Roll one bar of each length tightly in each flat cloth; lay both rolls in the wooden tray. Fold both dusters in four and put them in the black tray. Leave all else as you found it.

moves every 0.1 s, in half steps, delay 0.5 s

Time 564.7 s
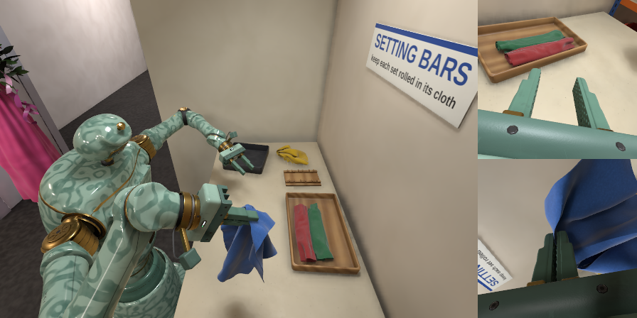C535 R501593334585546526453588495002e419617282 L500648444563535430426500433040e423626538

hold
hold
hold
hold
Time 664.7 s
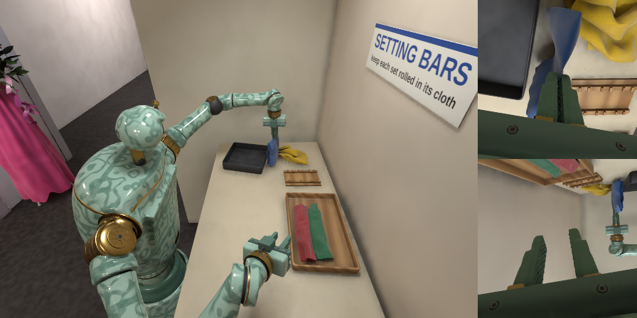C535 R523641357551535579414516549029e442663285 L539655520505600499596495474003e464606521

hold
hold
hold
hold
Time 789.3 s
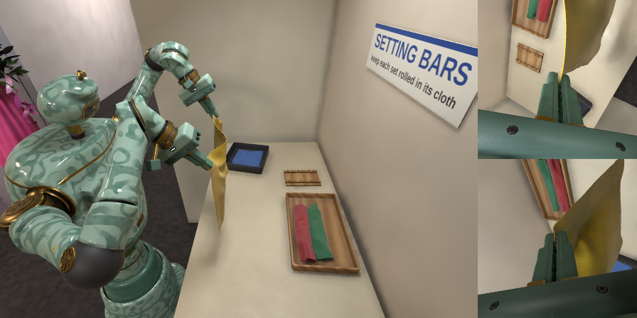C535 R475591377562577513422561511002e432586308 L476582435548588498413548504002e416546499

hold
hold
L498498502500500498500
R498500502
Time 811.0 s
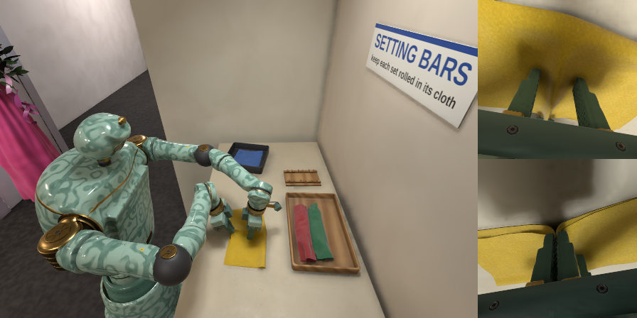C535 R482688401537593499501500600004e452628329 L500691399481598501498500400040e459630449

hold
L500500500
hold
L498500500
hold
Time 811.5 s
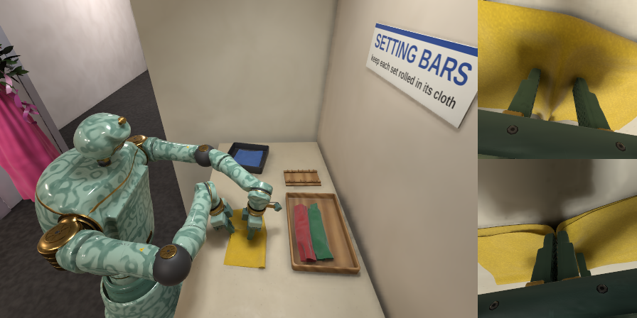C535 R483688401537593499501500600004e452628330 L500691399481598501498500400040e459630449

hold
hold
hold
hold
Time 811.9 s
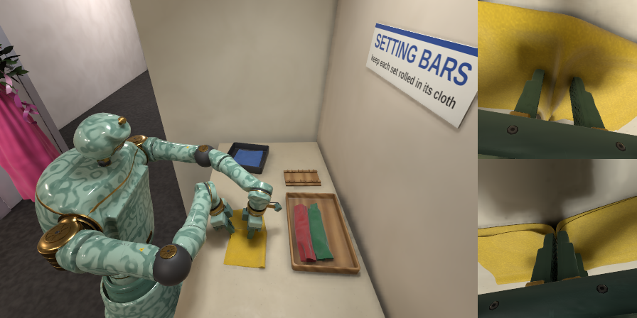C535 R483688401537593499501500600004e452628330 L500691399481598501498500400032e459630449

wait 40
L500498500500500500492
L498500500
hold
hold
hold
hold
hold
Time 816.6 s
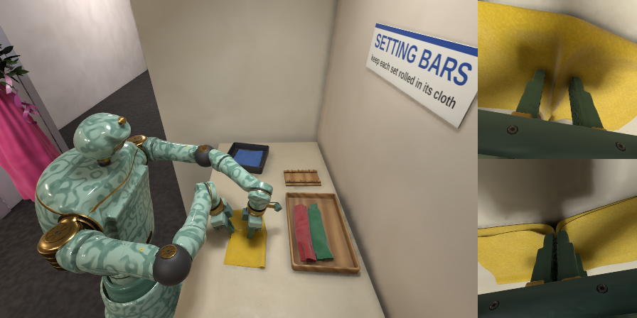C535 R483688401537593499501500600004e452628330 L500691399481598501498500400024e459630449

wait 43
L500500500500500500492
hold
hold
hold
hold
hold
hold
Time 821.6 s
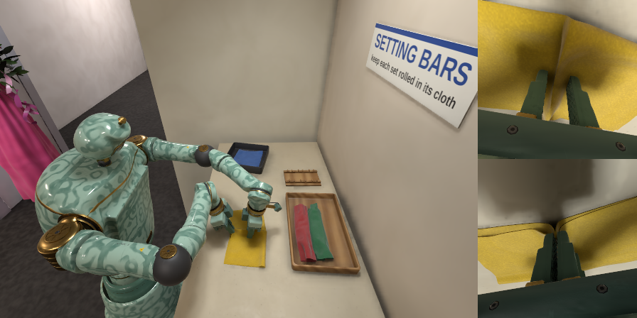C535 R483688401537593499501500600004e452628330 L500692399481598501498500400022e459631449

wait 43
L498498500500500500493
hold
hold
hold
hold
L500498500500500500497
hold
L498502502
L498502502
L498502500500500500497
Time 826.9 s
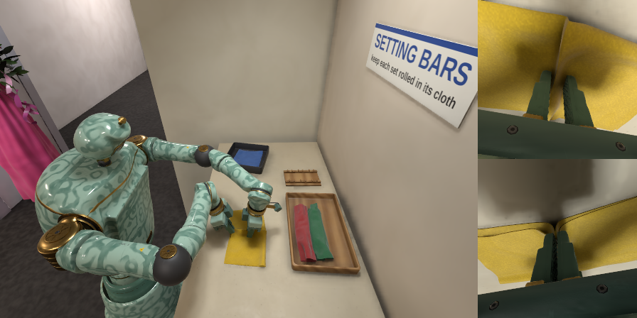C535 R483688401537593499501500600004e452628330 L500692399481598501498500400009e459631449

hold
hold
hold
hold
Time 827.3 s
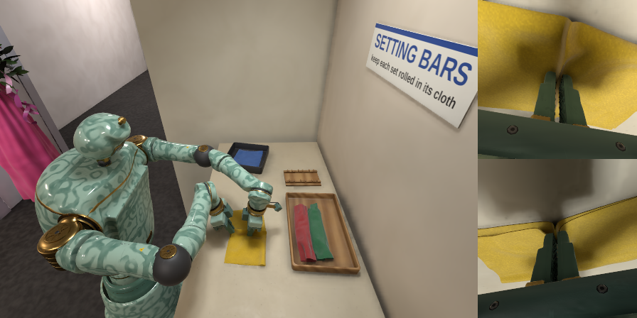C535 R482688401537593499501500600004e452628329 L500691399481598501498500400007e459630449

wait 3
R498492500500500498500 L498494502502500498500
R498484500500500496500 L498486502502500496500
R498478500500502494500 L498478500500500494500
R498474500500502494500 L498472500500500494500
R498470500500500494500 L500466500499500492497
R498468500499500492500 L500464500499500492500
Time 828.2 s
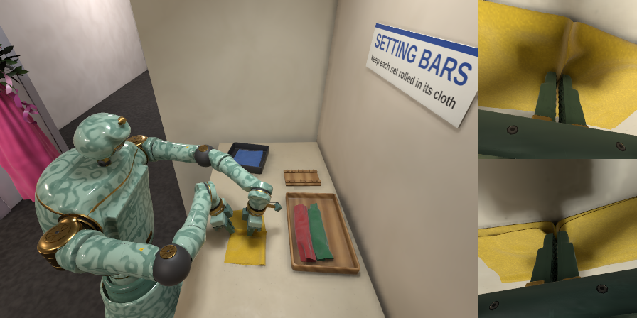C535 R482688401537593499501500600004e452628330 L500691399481598500498500400005e459630449

R498466502499500492500 L500460500499500492500
R498464502499500492500 L500458500499500492500
R498462500499500490500 L498456500499498492500
R498460500499500490500 L498454500499500490500
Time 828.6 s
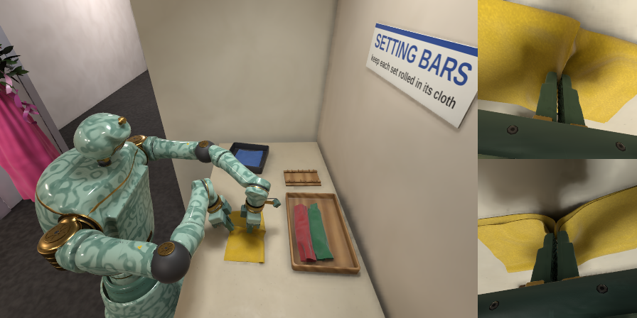C535 R482683401541591499502500600004e452625329 L500686400485599501498501400004e459627452

R498458500499500490500 L498454500499500490500
R498458500499500490500 L500454500499500490500
R500458500501500492500 L500454500
R500458500500500494500 L500454500502500494500
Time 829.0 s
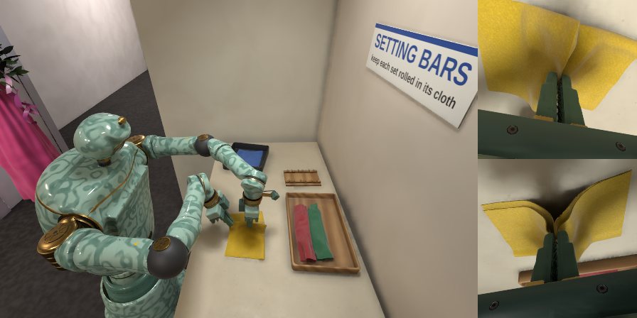C535 R482676401546589499502500600004e451620329 L500678399491600500498500400004e460622455

R498458500 L498456500
R498458502 L498458500
R498458502 L498458500
R500460500502500500500 L498462500
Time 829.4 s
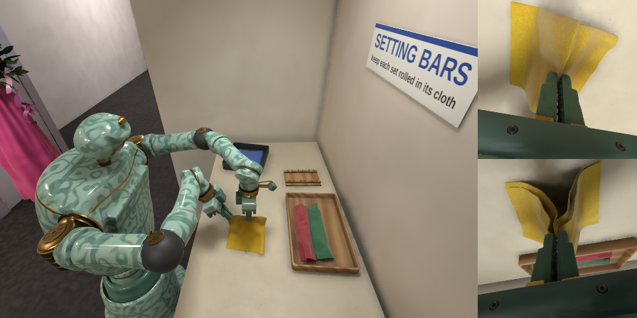C535 R482668401552585499502500600004e450614329 L500668399498600500498500400004e459616458

R500466500 L500466500
R498470500e496490496 L500470500
R498474500 L500474500
R498478500 L498478502
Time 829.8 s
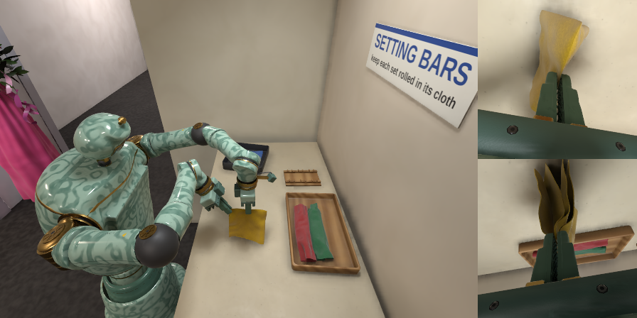C535 R482659401554584499501501600004e449608329 L500659399500600501498501400004e458610458

R498486500
hold
L500498500
hold
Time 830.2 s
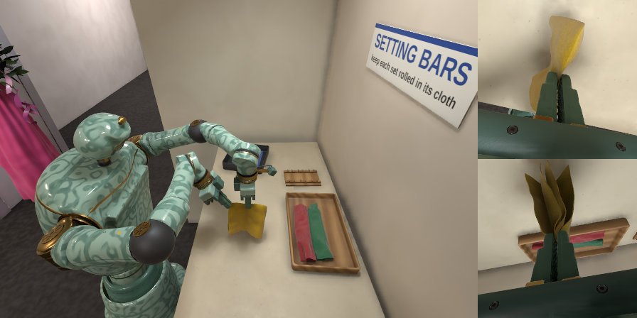C535 R482653401554584499501500600004e447604329 L500652399500600501498501400004e456606456

hold
hold
hold
hold
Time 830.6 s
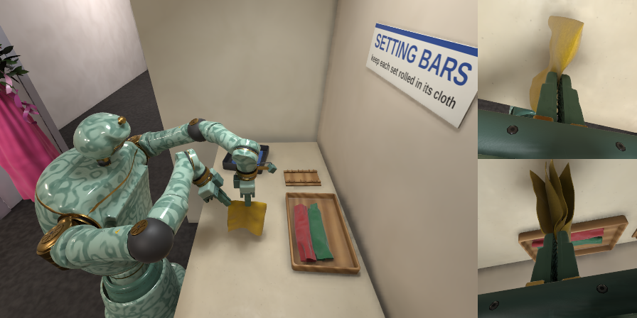C535 R482650401554584499501500600004e447603329 L500651400500600501498501400004e456604456

hold
hold
hold
hold
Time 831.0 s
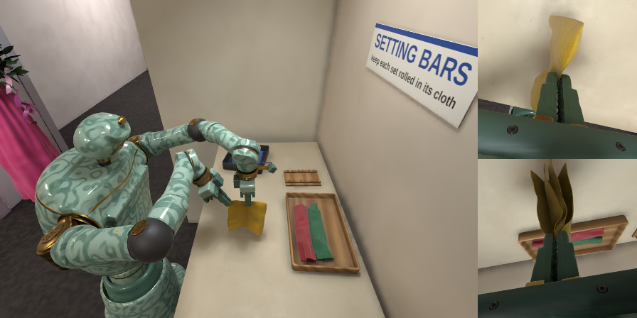C535 R482650401554584499501500600004e447603329 L500650400500600501498501400004e456604456

hold
hold
hold
hold
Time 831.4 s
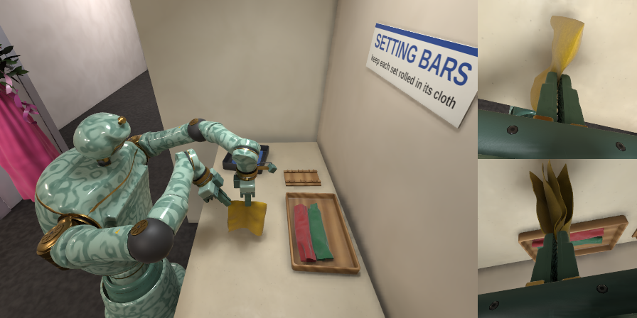C535 R482650401554584499501500600004e447603329 L500650400500600501498501400004e456604456

hold
hold
R500498500500500500515
hold
hold
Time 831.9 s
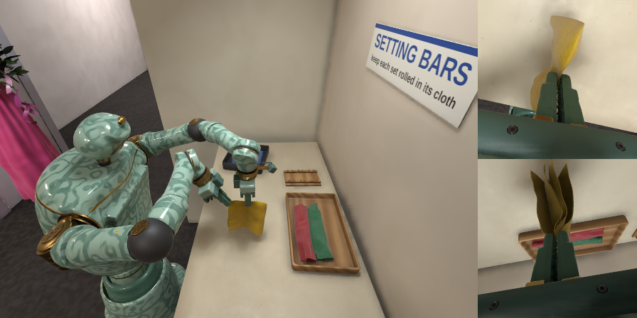C535 R482650401554584499501500600004e447603329 L500650400500600501498501400004e456604456

hold
hold
hold
R498498500
R492488501
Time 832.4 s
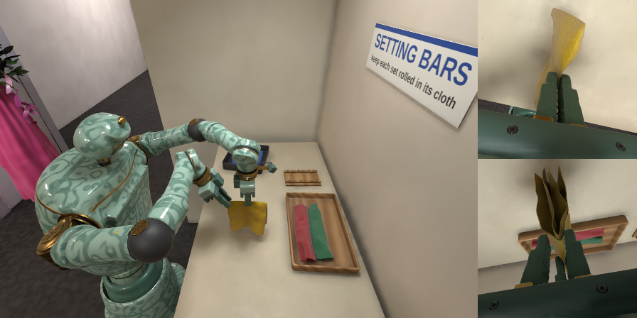C535 R482650401554584499501500600019e447603329 L500650400500600501498501400004e456604456

R482476501
R476464502
R474458500
R481468483498498502500
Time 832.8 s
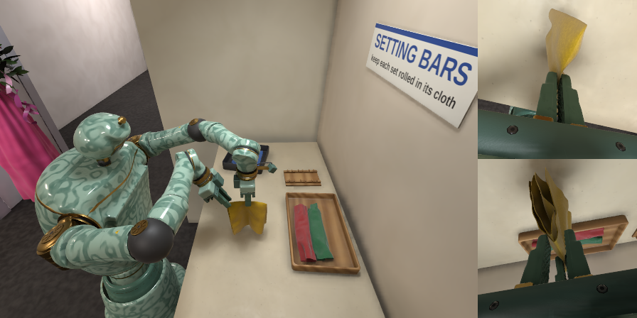C535 R482650401554584499501500600019e447603329 L500650400500600501498501400004e456604456

R493480460498496502508
R500492444494488506500
R500498436491478509512
R499498426489476511500e483536431
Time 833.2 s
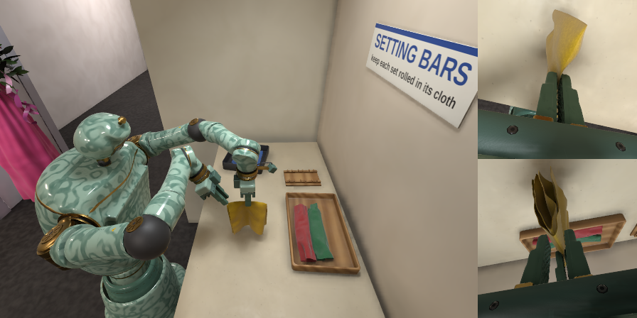C535 R479645401554584499501500600019e444597328 L500650400500600501498501400004e456604456

R498496414491476513514
R498498406493480514500
R496502402495486514503
R494504404495490514500
